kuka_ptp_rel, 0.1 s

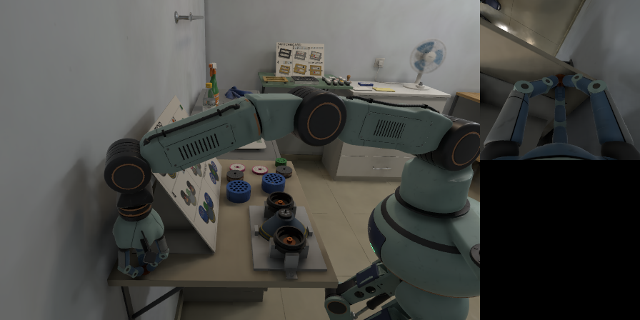R joints -29 64 36 -8 72 19, 600 330 15, 4 -5 -100, 98 22 3, 9, tips 0 -12 147, 12 7 145, -11 6 146. Torso joints 264. Base. Camera 322 717 499, 18 -87 -46, -98 -21 3

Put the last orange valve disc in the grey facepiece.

GRIP(0.0)
